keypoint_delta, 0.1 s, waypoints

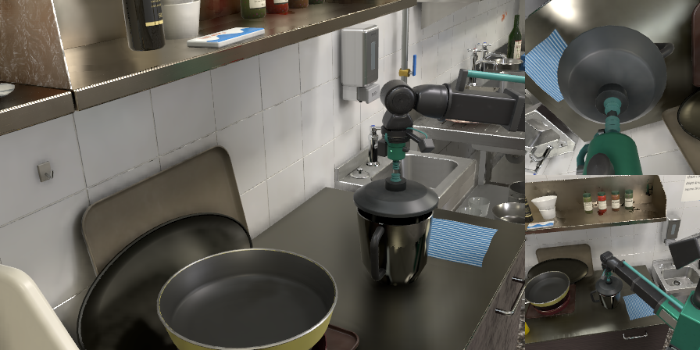R 273 519 1251, 0 100 0, -72 0 -70, 0. Camera 762, -2 36 93, 100 6 0

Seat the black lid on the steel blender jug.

R498506498
